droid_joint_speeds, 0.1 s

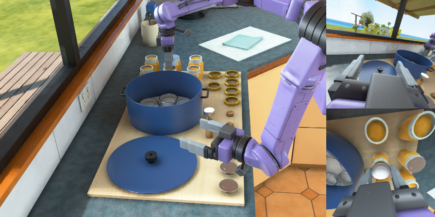R joints 103 47 68 70 -47 -98 50, 604 -350 133, -1 0 -100, 0 -100 0, 53. L joints 147 30 -23 131 -95 93 -26, 496 289 210, 86 -50 0, -50 -86 0, 94. Torso joints 830. Base. Camera 481 1163 817, 9 -85 -51, -100 -7 -6

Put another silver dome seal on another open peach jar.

[-0.03, -0.01, -0.01, -0.03, -0.03, 0.05, -0.04, 0.55, 0.05, -0.03, -0.03, 0.03, 0.00, 0.00, 0.03, 0.00, -0.014, 0.000, 0.000, 0.00]
